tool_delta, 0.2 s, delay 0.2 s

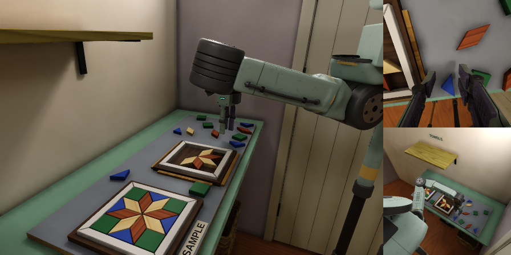R 132 328 840, 0 100 -1, 54 1 84, 40. Base. Camera 1164, 1 37 93, 100 -2 0

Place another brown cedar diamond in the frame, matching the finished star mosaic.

R488601504499500551500
